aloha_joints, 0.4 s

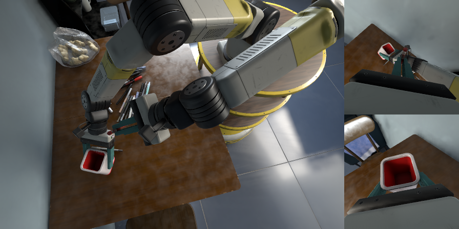R joints 64 51 -22 86 94 46 55, 370 -812 828, 64 -30 -71, -42 -91 0, 81. L joints -54 62 20 55 24 34 -28, 348 -653 1073, -19 -78 -60, -89 -12 44, 7. Camera 530 -534 1518, -39 6 -92, 23 97 -3
[-0.944, 1.087, 0.354, 0.963, 0.423, 0.595, -0.480, 0.06, 1.121, 0.886, -0.390, 1.505, 1.636, 0.805, 0.954, 0.73]

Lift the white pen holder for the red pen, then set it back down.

[-0.942, 1.184, 0.418, 0.805, 0.360, 0.672, -0.698, 0.00, 1.111, 0.743, -0.434, 1.674, 1.458, 0.981, 0.821, 0.64]
